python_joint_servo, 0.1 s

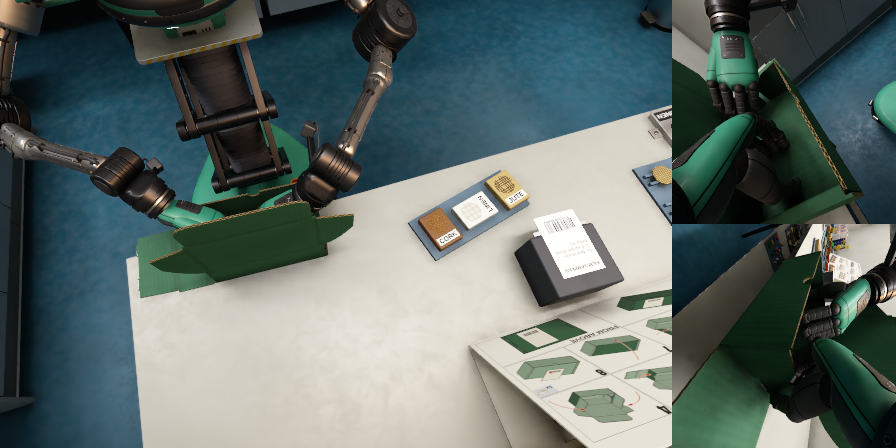R joints 46 40 -52 108 45 -49 -41, 554 -67 879, 63 -10 -77, 14 99 -1, 17, tips 15 30 125, 21 61 125, 4 61 125, -13 61 122, -26 62 109. L joints 63 32 -56 80 88 -76 -56, 526 73 867, 1 2 -100, 3 100 2, 42, tips 15 -18 124, 21 -74 125, 4 -76 125, -12 -76 122, -27 -78 109. Torso joints 251. Base. Camera 844 94 1565, -39 10 -92, 29 96 -2
right.servo_j([0.800, 0.702, -0.904, 1.879, 0.782, -0.863, -0.722])
right.gripper.move(0.017)
right.move_thumb(0.015, 0.030, 0.125)
right.move_index(0.021, 0.061, 0.125)
right.move_middle(0.004, 0.061, 0.125)
right.move_ring(-0.013, 0.061, 0.122)
right.move_little(-0.026, 0.062, 0.109)
left.servo_j([1.092, 0.551, -0.984, 1.391, 1.544, -1.322, -0.977])
left.gripper.move(0.042)
left.move_thumb(0.015, -0.018, 0.124)
left.move_index(0.021, -0.074, 0.125)
left.move_middle(0.004, -0.076, 0.125)
left.move_ring(-0.012, -0.076, 0.122)
left.move_little(-0.027, -0.078, 0.109)
torso.move(0.251)
base.move(0.000, 0.000, 0.000)

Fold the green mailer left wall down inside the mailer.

right.servo_j([0.857, 0.712, -0.896, 1.862, 0.920, -0.904, -0.798])
right.gripper.move(0.030)
right.move_thumb(0.015, 0.022, 0.125)
right.move_index(0.021, 0.070, 0.125)
right.move_middle(0.004, 0.070, 0.125)
right.move_ring(-0.013, 0.071, 0.122)
right.move_little(-0.027, 0.079, 0.108)
left.servo_j([1.089, 0.542, -1.000, 1.372, 1.523, -1.317, -0.980])
left.gripper.move(0.047)
left.move_thumb(0.015, -0.017, 0.124)
left.move_index(0.020, -0.082, 0.127)
left.move_middle(0.004, -0.079, 0.126)
left.move_little(-0.027, -0.079, 0.109)
